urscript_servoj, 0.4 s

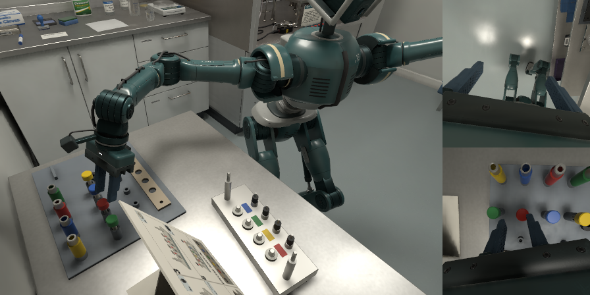R joints 71 106 -65 78 83 -80 30, 284 -747 115, 19 -30 -93, -83 -55 1, 36. L joints 120 41 -78 100 -60 115 -112, 377 177 289, 0 0 -100, 0 -100 0, 110. Torso joints 260. Base. Camera 775 -654 606, -72 28 -63, 35 94 3
servoj([1.2378, 1.8509, -1.1264, 1.3565, 1.4461, -1.3909, 0.5184]) # right
rq_move(172) # right
servoj([2.0923, 0.7219, -1.3670, 1.7491, -1.0440, 2.0072, -1.9531]) # left
rq_move(0) # left
set_torso([0.260])
set_base([0.000, 0.000, 0.0000])

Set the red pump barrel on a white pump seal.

servoj([1.2221, 1.7745, -1.0938, 1.0004, 1.3888, -1.2773, 0.3517]) # right
set_base([0.000, 0.000, -0.0001])
